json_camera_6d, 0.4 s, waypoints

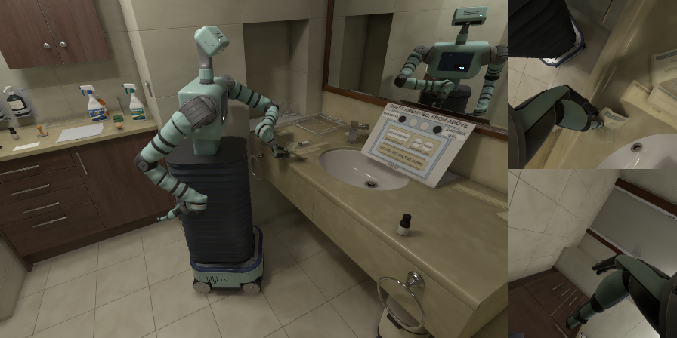R -425 216 1269, -64 0 76, -63 56 -53, 81, tips 13 -10 103, 18 89 104, 3 90 105. L 184 -83 1386, 94 16 30, 28 -86 -42, 0, tips 13 -32 106, 18 -44 106, 2 -41 106. Base. Camera 1028, -6 -86 -50
{"right": {"position": [-0.425, 0.216, 1.269], "rotation": [0.426, 0.828, 0.364, -0.634, 0.561, -0.532], "gripper": 0.081, "thumb": [0.013, -0.010, 0.103], "index": [0.018, 0.089, 0.104], "middle": [0.003, 0.090, 0.105]}, "left": {"position": [0.184, -0.083, 1.386], "rotation": [-0.192, -0.479, 0.857, 0.284, -0.863, -0.418], "gripper": 0.000, "thumb": [0.013, -0.032, 0.106], "index": [0.018, -0.044, 0.106], "middle": [0.002, -0.041, 0.106]}, "base": [0.000, 0.000, 0.000]}

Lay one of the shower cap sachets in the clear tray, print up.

{"right": {"position": [-0.425, 0.216, 1.269], "rotation": [0.426, 0.827, 0.367, -0.635, 0.562, -0.531], "gripper": 0.081, "thumb": [0.013, -0.010, 0.103], "index": [0.018, 0.089, 0.104], "middle": [0.003, 0.090, 0.105]}, "left": {"position": [0.198, -0.139, 1.358], "rotation": [-0.198, -0.481, 0.854, 0.309, -0.857, -0.412], "gripper": 0.000, "thumb": [0.013, -0.041, 0.103], "index": [0.017, -0.038, 0.104], "middle": [0.003, -0.037, 0.104]}, "base": [0.000, 0.000, 0.000]}
